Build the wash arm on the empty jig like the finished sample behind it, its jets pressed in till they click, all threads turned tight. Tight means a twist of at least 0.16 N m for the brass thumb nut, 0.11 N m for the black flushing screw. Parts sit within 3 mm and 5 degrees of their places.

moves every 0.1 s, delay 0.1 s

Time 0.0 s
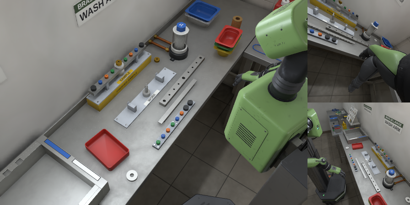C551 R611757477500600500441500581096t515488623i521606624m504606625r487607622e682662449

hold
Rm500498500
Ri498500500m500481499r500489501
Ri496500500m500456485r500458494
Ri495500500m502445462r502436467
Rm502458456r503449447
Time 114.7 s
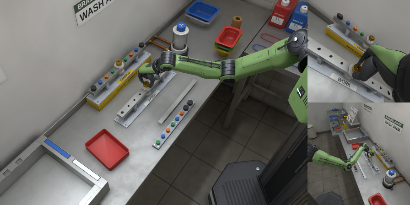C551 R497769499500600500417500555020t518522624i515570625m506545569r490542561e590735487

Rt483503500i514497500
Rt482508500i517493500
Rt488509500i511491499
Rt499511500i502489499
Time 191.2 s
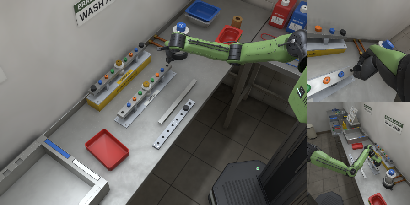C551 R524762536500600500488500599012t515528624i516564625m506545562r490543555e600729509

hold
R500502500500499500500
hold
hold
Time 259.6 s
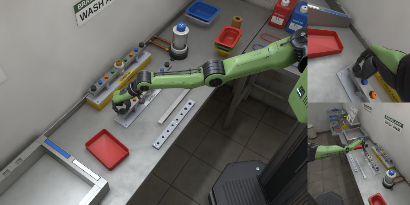C551 R469773460500600500400500509011t511528625i521563625m506545570r489542561e566712462

Rt509518494
Rt504500499i498502500
Rt502497499i498505500
Rt500497500i498506500
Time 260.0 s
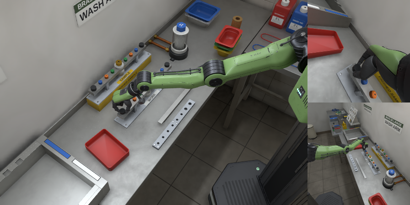C551 R469773460500600500400500509013t517527624i516564625m506545570r489542561e566712462

Rt495498500i504503500
R500500500t488501500i511500500
Rt484505500i516495500
Rt486507500i514493500
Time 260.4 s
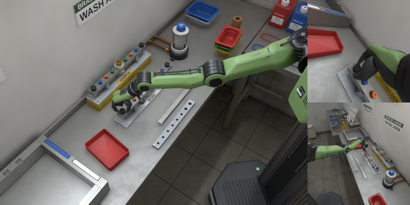C551 R469773459500600500400500509018t513524624i520569625m506545570r489542561e566712462

Rt494509500i505491499
Rt504513499i496488498
Rt511516498i492485496
Rt513510499
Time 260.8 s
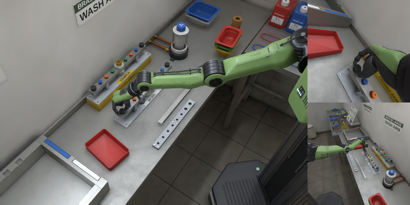C551 R469773460500600500400500509004t501533624i531559625m506545570r489542561e566712462

Ri494489496
Rt513509498i493489496
Rt513511497i492489495
Rt513512496i492488495
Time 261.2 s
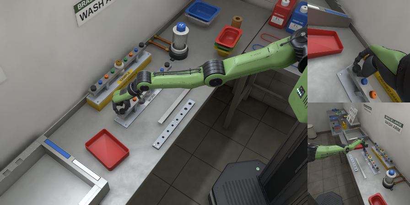C551 R469773460500600500400500509005t505532625i529560625m506545570r489542561e566712462

Rt513513495i492488494
Rt513515495
Ri495486495
Rt509518494
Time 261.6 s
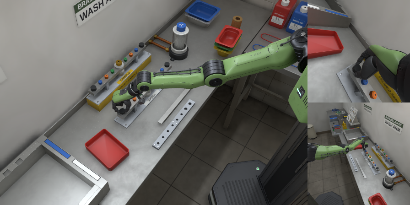C551 R469773460500600500400500509011t512528625i520563625m506545570r489542561e566712462

Rt504501499i497501500
Rt503498499i499504500
Rt502496499i499505500
Rt498497500i502504500
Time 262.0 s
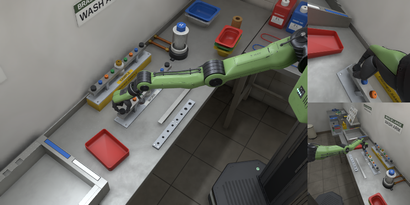C551 R469773460500600500400500509014t517526624i515566625m506545570r489542561e566712462

Rt490499500i508501500
Rt484504500i514497500
Rt484508500i515493500
Rt491509500i509492500
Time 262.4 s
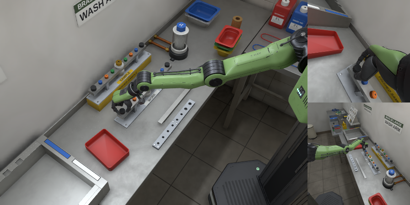C551 R469773460500600500400500509017t509524624i523568625m506545570r489542561e566712462

Rt501511499i500489498
Rt509514498i493486496
Rt511514497i492485495
Rt512509499i493489496
